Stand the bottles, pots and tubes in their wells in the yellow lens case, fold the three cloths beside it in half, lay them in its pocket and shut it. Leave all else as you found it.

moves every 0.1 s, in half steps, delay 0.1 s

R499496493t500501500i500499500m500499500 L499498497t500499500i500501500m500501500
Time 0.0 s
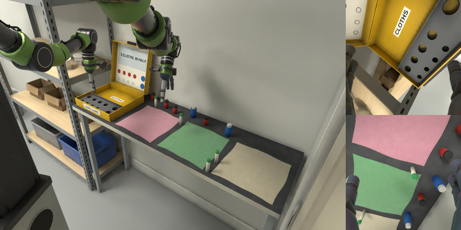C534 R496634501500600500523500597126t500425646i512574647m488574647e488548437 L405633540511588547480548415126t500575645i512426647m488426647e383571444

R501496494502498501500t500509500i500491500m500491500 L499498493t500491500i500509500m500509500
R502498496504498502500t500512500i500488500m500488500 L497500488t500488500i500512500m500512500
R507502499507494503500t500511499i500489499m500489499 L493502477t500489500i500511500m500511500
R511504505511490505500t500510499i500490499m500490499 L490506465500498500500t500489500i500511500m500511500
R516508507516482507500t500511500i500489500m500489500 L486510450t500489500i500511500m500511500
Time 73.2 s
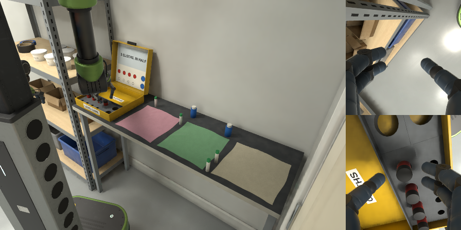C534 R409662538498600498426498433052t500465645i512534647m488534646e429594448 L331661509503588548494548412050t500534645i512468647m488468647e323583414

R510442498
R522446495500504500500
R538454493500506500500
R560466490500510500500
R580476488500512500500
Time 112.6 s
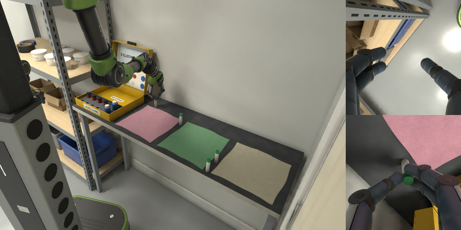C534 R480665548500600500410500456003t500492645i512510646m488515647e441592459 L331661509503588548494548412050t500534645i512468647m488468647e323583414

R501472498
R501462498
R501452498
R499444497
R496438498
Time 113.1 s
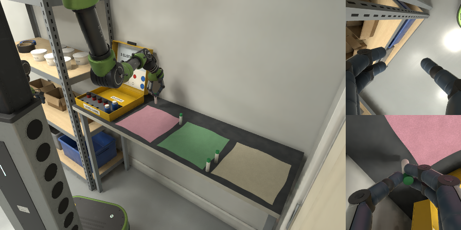C534 R481658548500600500410500456003t500492645i512510646m488515647e441592458 L331661509503588548494548412050t500534645i512468647m488468647e323583414

R492438499500498500500i500497499
R485440500
R470448499500496500500
R452456500499494502500
R428466498499490502500
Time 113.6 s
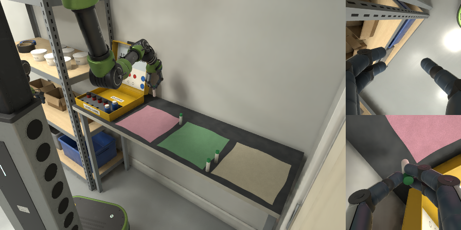C534 R478647548500600500411500455003t500492645i512510646m488515647e440592457 L331661509503588548494548412050t500534645i512468647m488468647e323583414

R410476501499488502500
R390486500501486503500
R378492502501484503500
R370496500500482504500
R367498503500482504500
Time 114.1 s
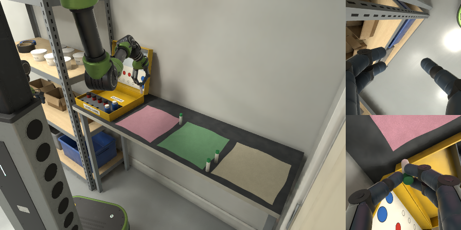C534 R458643549499600500415499447003t500492645i512510646m488515647e436593454 L331661509503588548494548412050t500534645i512468647m488468647e323583414

R366500500498482504500
R365498502498482504500
R366498500500482504500
R365498502500482504500
R366498500500482504500
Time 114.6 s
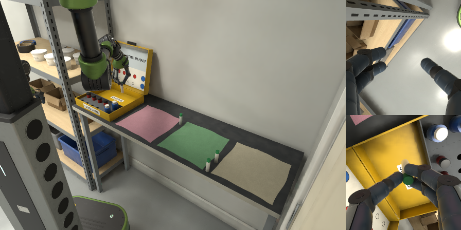C534 R430643549497600499423497437003t500492645i512510646m488515647e432593453 L331661509503588548494548412050t500534645i512468647m488468647e323583414

R365498502498482504500
R365498502498484504500
R365498502500484504500
R366498500500482504500
R368500501500482504500
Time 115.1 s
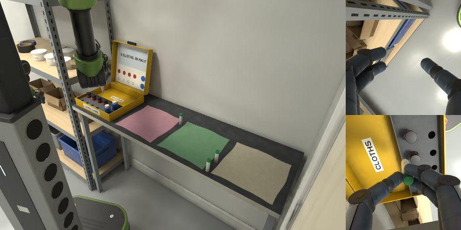C534 R403643550495600498431496428003t500492645i512510646m488515647e426592458 L331661509503588548494548412050t500534645i512468647m488468647e323583414

R375500500499482502500
R385504501499486502500i500498499m500493497
R403510500499488502500
R423516500500490504500
R445524499
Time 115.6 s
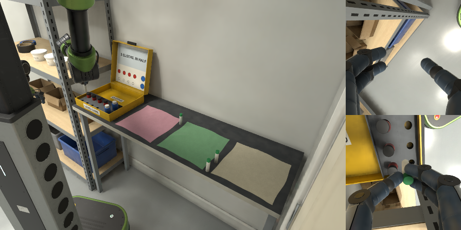C534 R379644550495600497439495421003t500492645i512510646m488515646e417589464 L331661509503588548494548412050t500534645i512468647m488468647e323583414

R466528498501494503500
R481534498t500504498i500499500m500495498
R492536499
R498536499
R501534498
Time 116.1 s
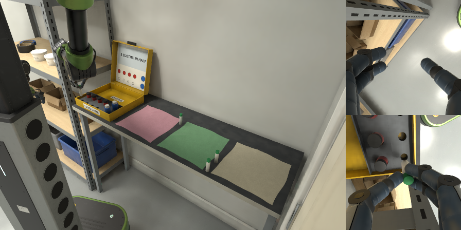C534 R373650551494600497442494419004t500492645i512511647m488515646e414588466 L331661509503588548494548412050t500534645i512468647m488468647e323583414

R502530496
R502524496
R502518496
R501512498
hold
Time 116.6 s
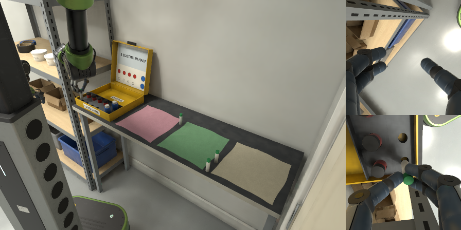C534 R373656550494600497442494419004t500492645i512511647m488515646e413587466 L331661509503588548494548412050t500534645i512468647m488468647e323583414

hold
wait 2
R501500498496500498500
R501502498495500496500
R501504498
R501506498
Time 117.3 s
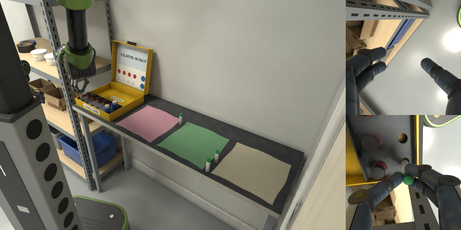C534 R373657551494600496442493419004t500492645i512511647m488515646e413587467 L331661509503588548494548412050t500534645i512468647m488468647e323583414

R501508498
R501510498
R502512496
R501512498
R501514498
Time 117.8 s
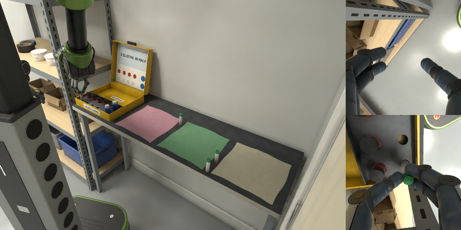C534 R373659551495600495442493419004t500492645i512511647m488515646e412586468 L331661509503588548494548412050t500534645i512468647m488468647e323583414

R501514498
R503514497
R503514499
R501514498
R501512498
